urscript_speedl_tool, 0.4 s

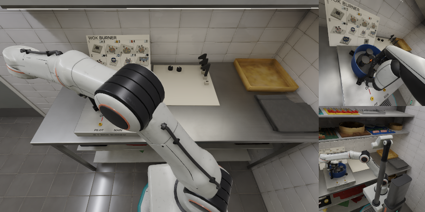R -345 513 486, -6 100 4, 70 1 72, 31, tips 21 31 176, 21 103 178, 9 64 89, -14 61 80, -31 59 72. Base. Camera 711, 0 80 61, 100 0 0

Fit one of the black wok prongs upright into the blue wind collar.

speedl(in_tool([-0.001, 0.002, 0.001, 0.03, -0.01, 0.00]), a=5)
rq_move(226)
set_thumb([0.000, 0.000, 0.000])
set_index([0.000, 0.000, 0.000])
set_middle([0.000, 0.000, 0.000])
set_ring([0.000, 0.000, 0.000])
set_little([0.000, 0.000, 0.000])
set_base([0.000, 0.000, 0.000])
